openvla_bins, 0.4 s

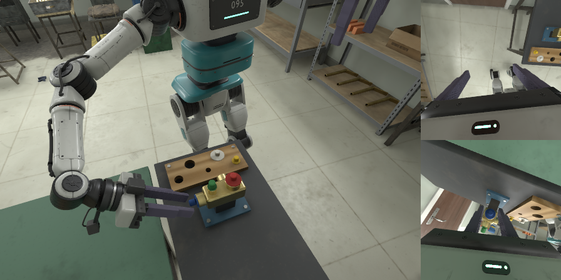R -64 167 559, 83 26 50, -33 -49 81, 42. L 377 -281 572, 2 68 73, -84 41 -35, 128. Base. Camera 610, -2 -68 -74

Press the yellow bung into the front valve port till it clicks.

119 91 129 138 132 128 84 128 128 128 128 128 128 255 128 128 128
